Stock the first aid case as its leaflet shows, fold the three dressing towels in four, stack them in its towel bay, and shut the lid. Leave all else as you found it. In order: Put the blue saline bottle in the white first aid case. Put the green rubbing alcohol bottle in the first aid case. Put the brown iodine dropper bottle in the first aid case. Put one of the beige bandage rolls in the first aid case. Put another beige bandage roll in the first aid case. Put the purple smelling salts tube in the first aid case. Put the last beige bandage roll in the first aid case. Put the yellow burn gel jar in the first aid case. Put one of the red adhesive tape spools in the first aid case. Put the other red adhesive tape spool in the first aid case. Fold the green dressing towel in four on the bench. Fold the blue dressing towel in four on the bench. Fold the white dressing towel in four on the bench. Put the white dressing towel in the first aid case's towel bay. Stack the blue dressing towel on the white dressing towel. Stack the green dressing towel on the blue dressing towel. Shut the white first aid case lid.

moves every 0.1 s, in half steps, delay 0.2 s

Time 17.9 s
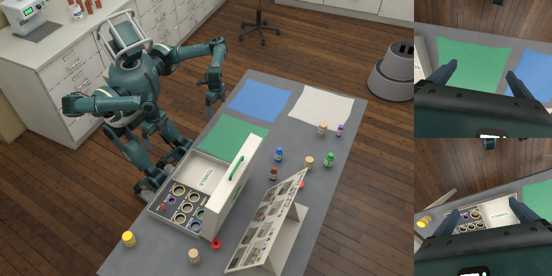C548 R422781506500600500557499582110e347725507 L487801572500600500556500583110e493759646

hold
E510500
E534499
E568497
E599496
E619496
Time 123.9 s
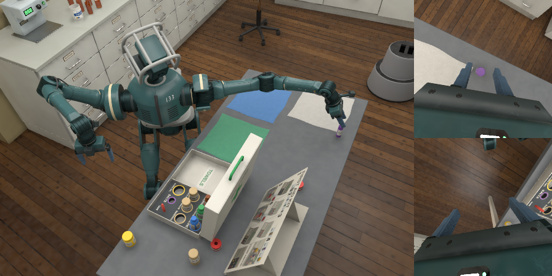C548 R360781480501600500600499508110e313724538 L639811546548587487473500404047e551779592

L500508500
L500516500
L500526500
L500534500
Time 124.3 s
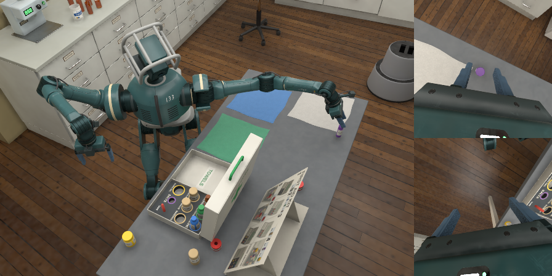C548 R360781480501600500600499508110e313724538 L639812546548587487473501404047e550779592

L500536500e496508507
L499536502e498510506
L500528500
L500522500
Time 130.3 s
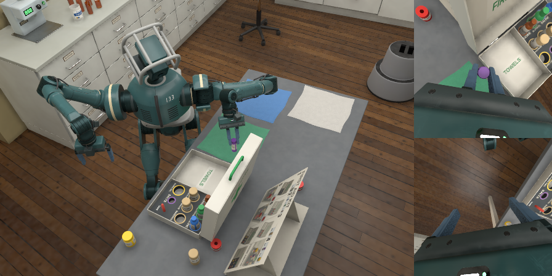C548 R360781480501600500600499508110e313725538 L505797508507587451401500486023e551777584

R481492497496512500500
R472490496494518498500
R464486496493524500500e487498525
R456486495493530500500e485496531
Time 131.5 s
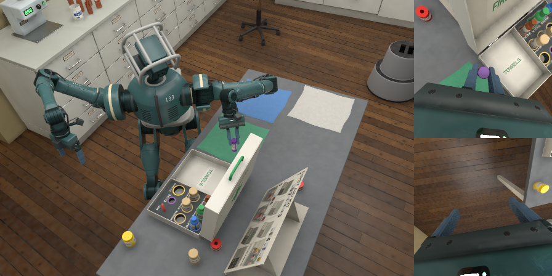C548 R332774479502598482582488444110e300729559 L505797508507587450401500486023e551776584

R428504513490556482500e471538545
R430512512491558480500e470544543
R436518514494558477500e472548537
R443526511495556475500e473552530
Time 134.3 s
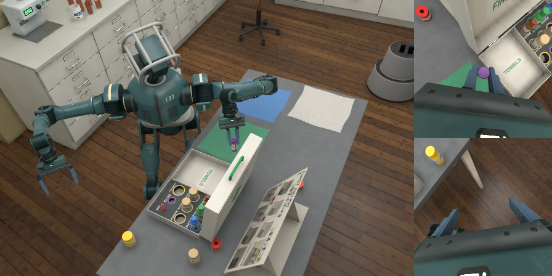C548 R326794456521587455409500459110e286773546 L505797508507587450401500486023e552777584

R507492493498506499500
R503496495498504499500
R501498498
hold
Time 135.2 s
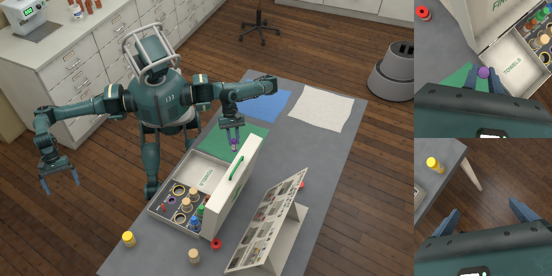C548 R328792453518586453406500465110e287771543 L505797508507587451401500486023e552777583

B509489531
B511486541
B513483550
B515480557
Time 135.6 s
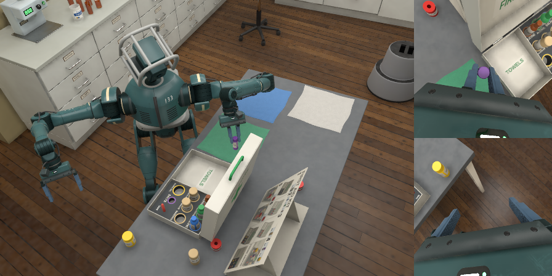C548 R335792444521586454409500458110e287771533 L508797511511587451402500478023e549777589

B517478563
B519476570
B520475575
B520474576
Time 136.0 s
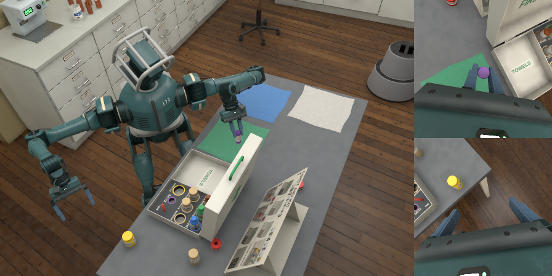C548 R358792420530586460420500440110e293771495 L512797523521587454409500458023e534777609

B521474576
B522474578
B521475576
B519475574
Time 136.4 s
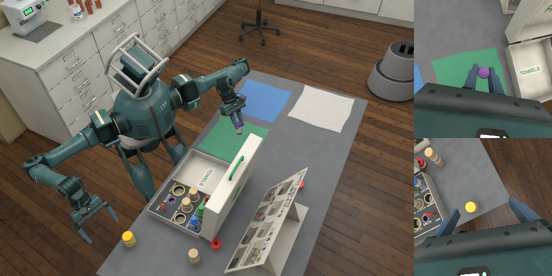C548 R388792400539587468437500423110e308771457 L514797537531587461422500438023e515777626

B518477569
B517479563
B515481555
B512483548
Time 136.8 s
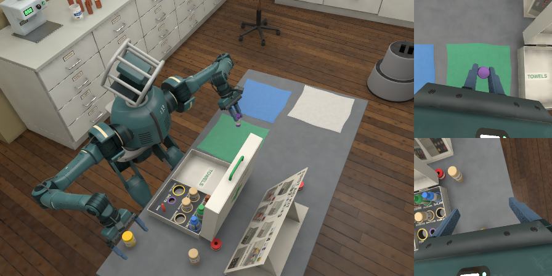C548 R420792389545587478455500411110e329771427 L513797550539587468437500422023e495777637

B510486539
B508489530
B505493519
B502497509
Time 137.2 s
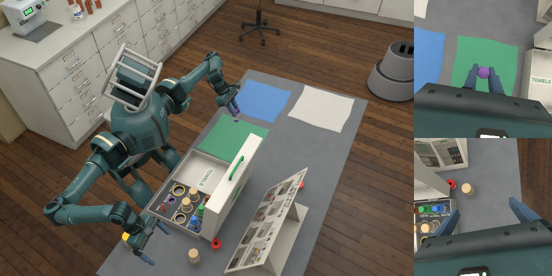C548 R439792386547587483466500406110e344771412 L511797557542587473447500415023e482777641

hold
L500500500
hold
hold
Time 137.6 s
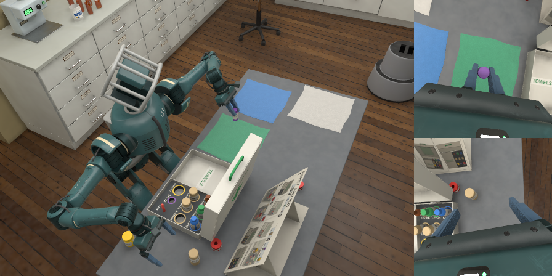C548 R441792386548586484468500405110e345771411 L511797558543587474448500414023e481777641

E497501
E479505
E449511
E414518
E386524
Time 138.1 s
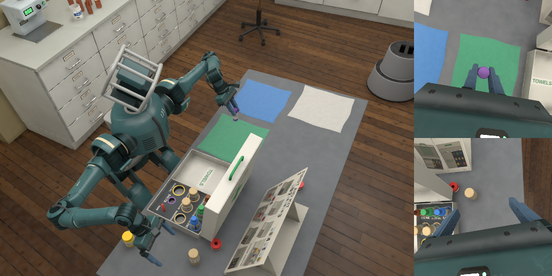C548 R441792386548586484468500405110e345771411 L511797557543587474448500414023e481777641

E369528
E365529
E377526
E401521
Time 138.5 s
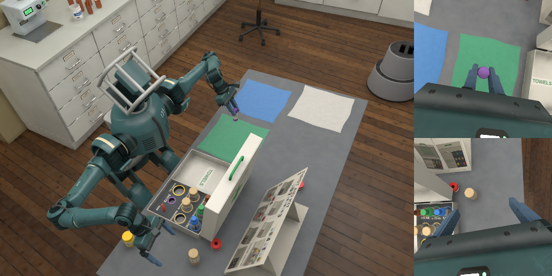C548 R441792386548586484468500405110e345771411 L511797557543587474448500414023e481777641

E436514
hold
hold
hold
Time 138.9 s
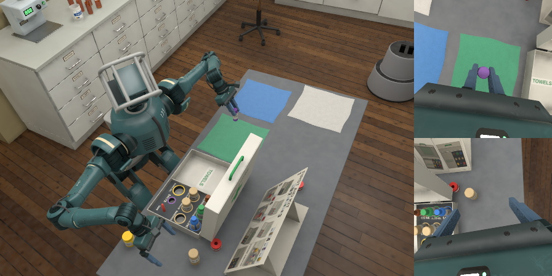C548 R441792386548586484468500405110e345771411 L511797557543587474448500414023e481777641

hold
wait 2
R510508503500494500494
R521516507500488500482
R531524510500482500500
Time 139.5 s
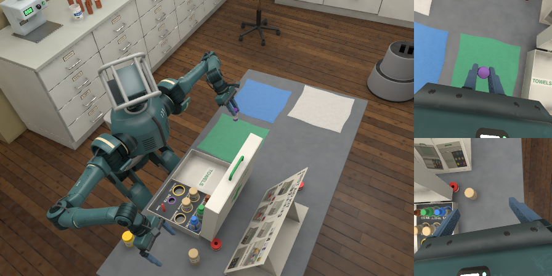C548 R441792386548586484468500405110e345771411 L511797557543587474448500414023e481777641

R540530514500476500482
R544532514500472500500
R546534515500472500481
R542534515500472500500
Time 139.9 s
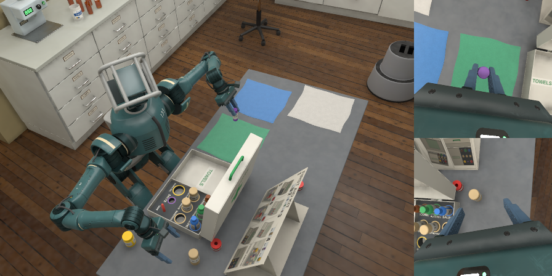C548 R449798388549587492484500401079e351771409 L511797557543587474448500414023e481777641

R538532513498472499494
R536534510498478499500
R533538510500486500500
R524534506500490500500
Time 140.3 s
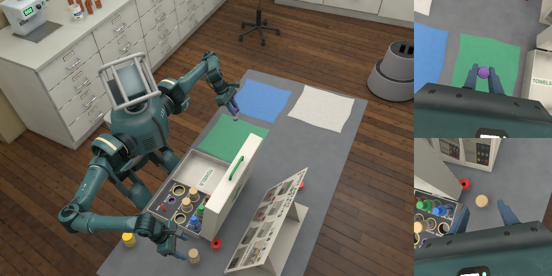C548 R458805392550587502505500400063e359772407 L511797557543587474448500414023e481777641

R516526504500492500500
R508512502
R502504501
hold
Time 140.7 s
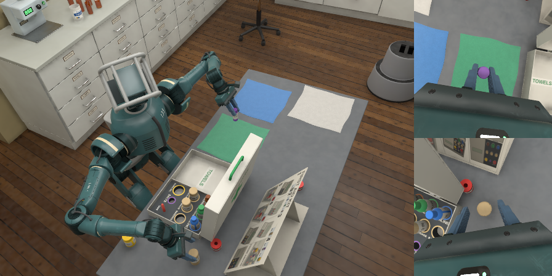C548 R463812393549587506512500401063e362773406 L511797557543587474448500414023e481777641

hold
R500506500
R500514500
R498524499
R498530499
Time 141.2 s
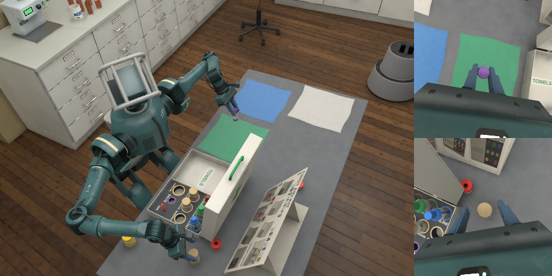C548 R463812393549587506512500401063e362773406 L511797557543587474448500414023e481777641

R500530500
R500530500
R500526500
R500516500
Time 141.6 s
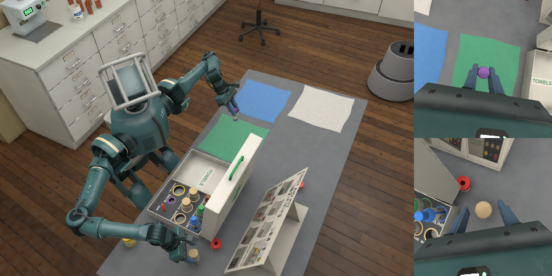C548 R463819393549587506512500401063e362776406 L511797557543587474448500414023e481777641

R500508500
hold
hold
R500500500
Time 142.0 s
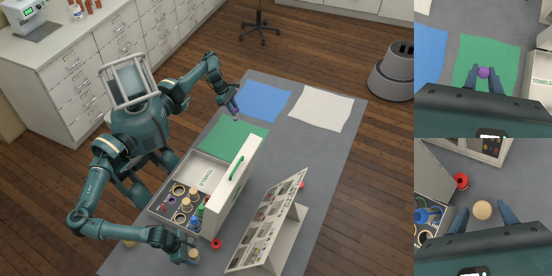C548 R463823393549587506512500401063e361776406 L511797557543587474448500414023e481777641

R500500500500500500460
R500500500500500500460
R500500500500500500460
R500500500500500500460
R500500500500500500460
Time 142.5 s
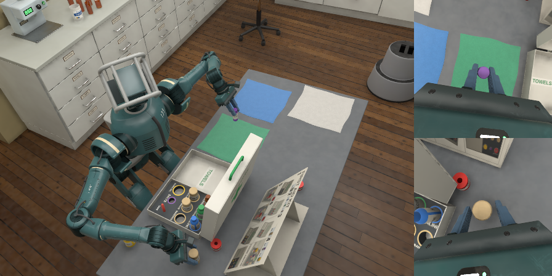C548 R463823393549587506512500401045e361776406 L511797557543587474448500414023e481777641

hold
hold
hold
R497486501
R495470502
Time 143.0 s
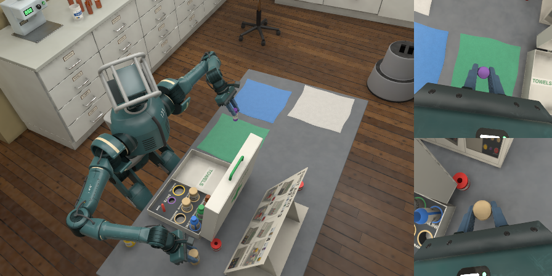C548 R463823393549587506512500401035e361776406 L511797557543587474448500414023e481777641

R493452501e495482502
R491444504e492478503
R484442517500496500500
R478448534500490500500
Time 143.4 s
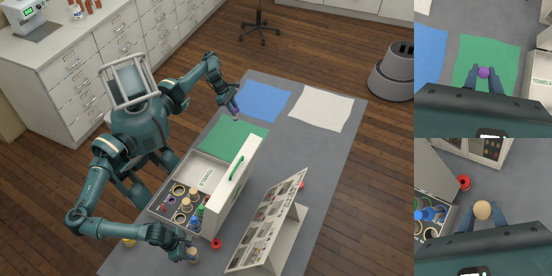C548 R462816393549587506512500401035e361774406 L511797557543587474448500414023e481777641

R473464556500480500500
R467482575500472500500
R464492585500468500500
R464496590500468500500
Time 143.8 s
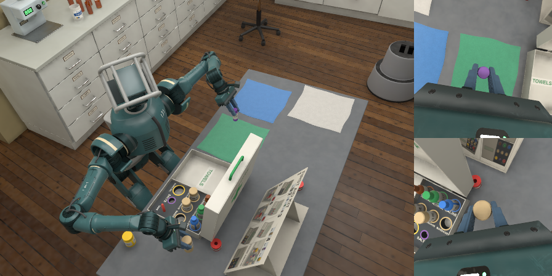C548 R456805403549587511523500403035e355772408 L511797557543587474448500414023e481777641

R464498590502468501500
R464500590502468501500
R469506581500472500500
R479514566500476500500
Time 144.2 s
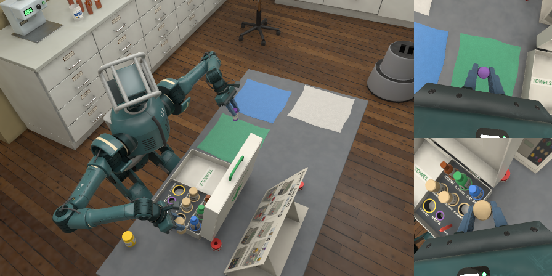C548 R449804420545587521543500410035e350773409 L511797557543587474448500414023e481777641

R491524543502486501500
R499530527
R504530514
R505530507
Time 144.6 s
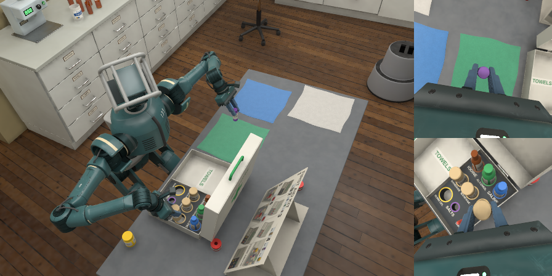C548 R444808435541587529558500418035e347774410 L511797557543587474448500414023e481777641

R505524507
R503518506
hold
hold
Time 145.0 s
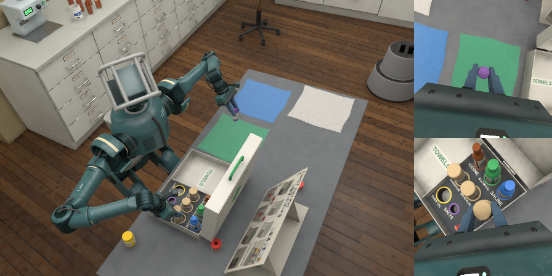C548 R445814436541587529558500418035e348775409 L511797557543587474448500414023e481777641

hold
R500502500
R502506501
R502510501
R502512501
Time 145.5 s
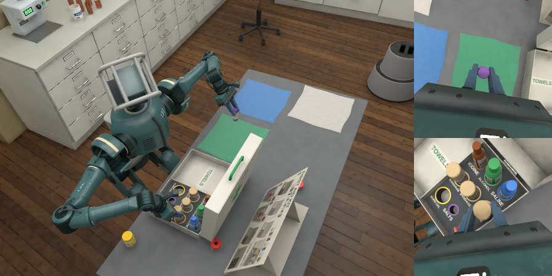C548 R445815437541587529558500418035e348776409 L511797557543587474448500414023e481777641

R501512503
R499514502
R500514500
R501514498e499496502
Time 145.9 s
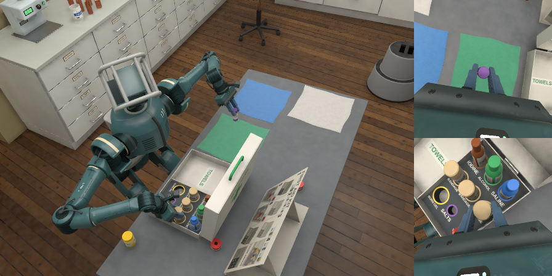C548 R445818437541587529558500418035e348776409 L511797557543587474448500414023e481777641

R501514498
R500512500
R498510499
R500508500
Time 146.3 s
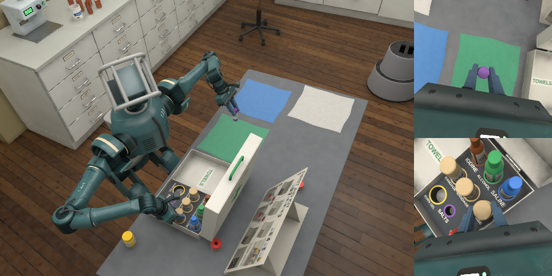C548 R445821437541587529558500418035e348776409 L511797557543587474448500414023e481777641

hold
hold
R500504500500500500513
R500502500
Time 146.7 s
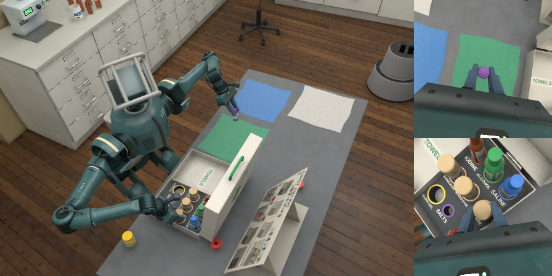C548 R445822437541587529558500418035e348776409 L511797558543587474448500414023e481777641

hold
hold
R500498500
hold
hold
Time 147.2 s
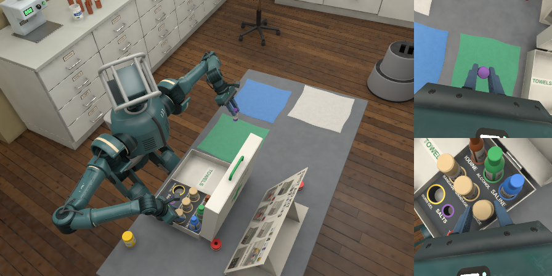C548 R445822437541587529558500418048e348776409 L511797557543587474448500414023e481777641

hold
R500490500 L491500479500506500500
R499480497 L478500457500514500500
R497472496 L467500433500520500500
R496464495 L460500418500524500500
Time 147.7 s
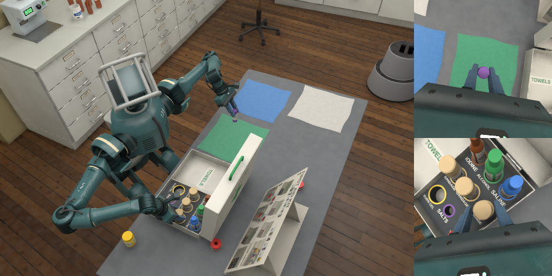C548 R445820437541587529558500418048e348776409 L508797553541587472444500417023e484774639

R494458495 L455500409500528500500
R492460494 L452500407500530500500e550444434
R490464493 L447500407499530502500
R482472491500498500506 L444498409497530501500
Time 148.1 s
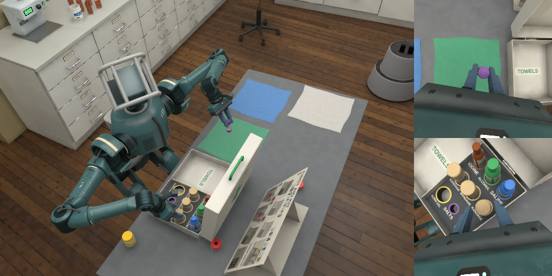C548 R444811436541587529558500418048e347774410 L499797533535587465429501430023e496763625

R464476483500494500500 L440500412498532499500
R447480477500490500506 L439500414500532500500
R435488473500488500500 L435502414500532500500e523462404
R431496473500488500506 L433504417499532502500e513464403
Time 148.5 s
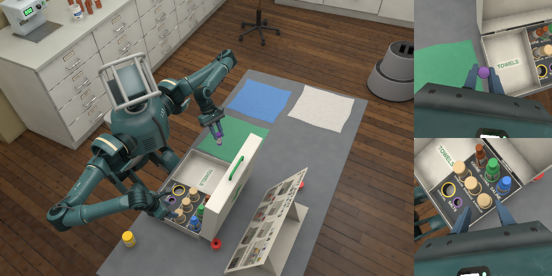C548 R438806433540587530560500420058e343774411 L488797516527587458416501446023e503755610

R429498472500490500500 L432502419497532501500
R429500472499490502505 L429504420497532501500
R431502473499488502500 L425506423500532500500
R433504474500488500500 L426508425500530500500
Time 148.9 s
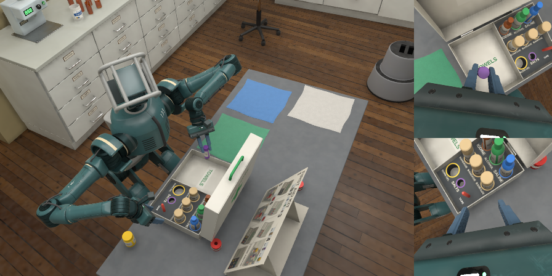C548 R423805427538586533566500425070e331777417 L473798498516587453405500468023e507748588

R433508474502490501500 L425512427498528499500e486492402
R433512474499492502500e465516532 L424516431497526501500e479494407
R434514475499492502500 L423518435499526502500
R437516474500492500500 L423522437500526500500
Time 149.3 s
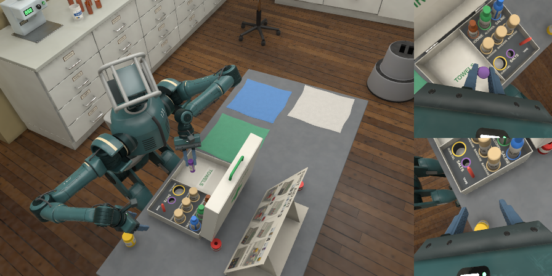C548 R408806420535586536572500431070e321779424 L456800481506587451401501490023e505745565

R444518477500494500500 L427526441500524500500
R452518479499494502500 L437530449500520500500
R473516488 L460532465497512501500
R488514496 L482532479
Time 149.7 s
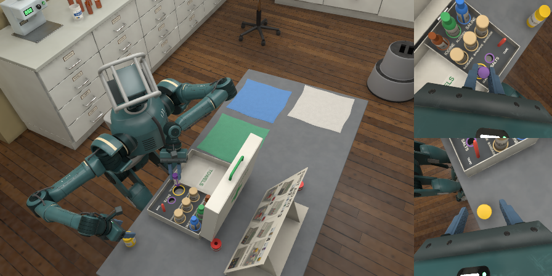C548 R394810414533587538576499436070e313782432 L437806467495587451401500510023e497748541

R496510500 L492528489
R498506499 L497522494
R501504498 L499510497
hold
